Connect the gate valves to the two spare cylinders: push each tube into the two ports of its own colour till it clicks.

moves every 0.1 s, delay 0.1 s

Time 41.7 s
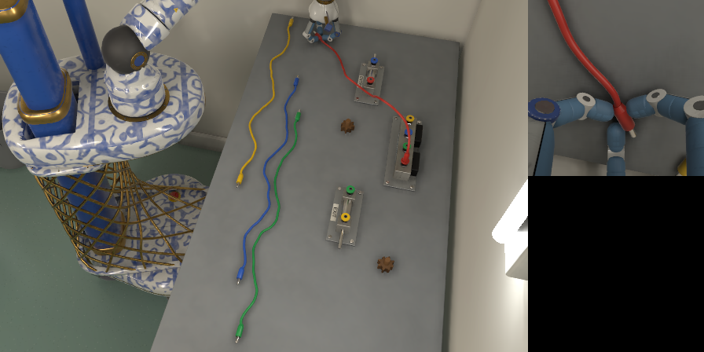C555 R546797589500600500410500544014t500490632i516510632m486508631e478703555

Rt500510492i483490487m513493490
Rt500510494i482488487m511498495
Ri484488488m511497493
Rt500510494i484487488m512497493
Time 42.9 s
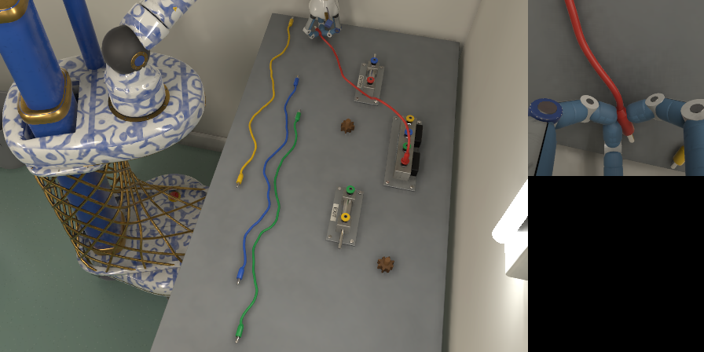C555 R546791588501600499410502544006t500493630i512512631m491501628e477700555

R506473483492494488500
R508476475488492483500
R511480469484491478500
R513484465482490475500e460484521
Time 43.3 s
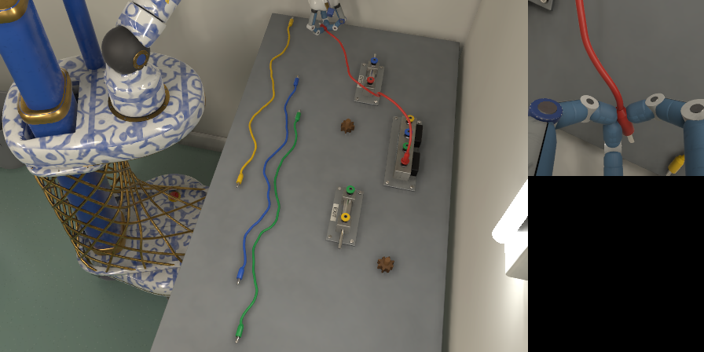C555 R549781579521597487409525535006t500493630i512512631m491501628e470690556

R513485463481489474500e457492525
R514486462481489473500e457502528
R514487461481488473500e457517533
R514487461481488474500e457536539
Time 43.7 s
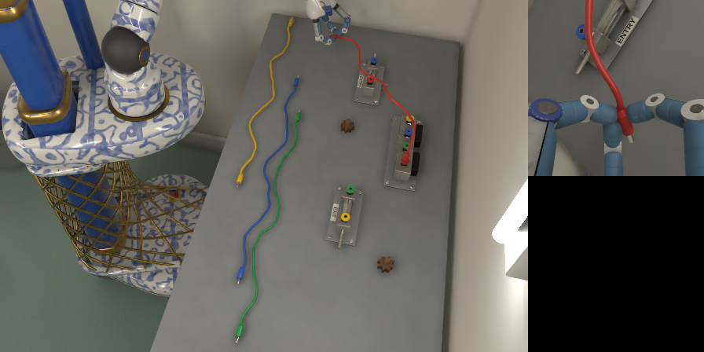C555 R556775563557576470422562510006t500493630i512512631m491501628e453686566

R514487461481489473500
R515486460481489473500
R515486461481489473500
R516487461482489473500
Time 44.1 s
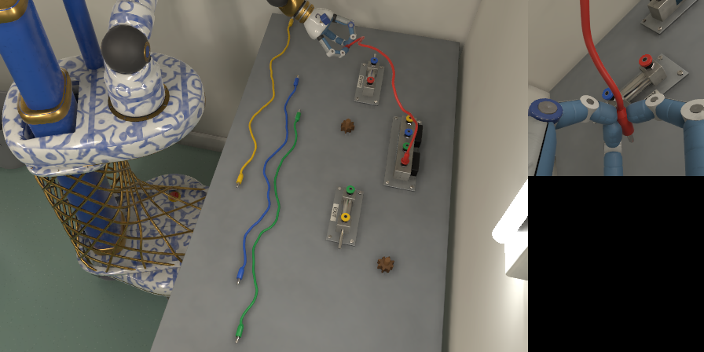C555 R562768546584541465450584479006t500493630i512512631m491501628e438706581

R518489464483490475500
R521495469486492480500
R523502474489493484500
R521508482494495490500
